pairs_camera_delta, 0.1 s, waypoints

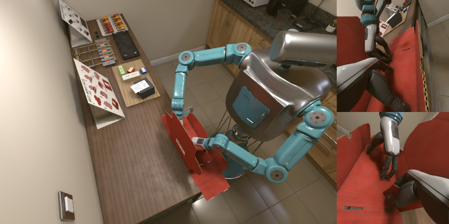R 67 155 1095, 1 57 82, -3 82 -57, 0, tips 18 40 123, 21 53 125, 5 51 123. L 166 214 1063, -1 55 83, 91 35 -22, 96, tips 16 10 123, 21 -106 124, 2 -109 125. Base. Camera 1897, -1 -56 -83

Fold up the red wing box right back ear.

R: position x=-1 y=+8 z=+19 rotation rx=+0.9 ry=+0.3 rz=-0.2 grip=+1 thumb thumb_x=-1 thumb_y=+15 thumb_z=-6 index index_x=-1 index_y=-10 index_z=-5 middle middle_x=+0 middle_y=-4 middle_z=-1 | L: position x=+1 y=+9 z=+7 rotation rx=-0.5 ry=+0.7 rz=-0.6 thumb thumb_x=-3 thumb_y=-4 thumb_z=+1 index index_x=+0 index_y=+0 index_z=+0 middle middle_x=-1 middle_y=-1 middle_z=+0 | base forward=+0 left=+0 turn_left=+0.0
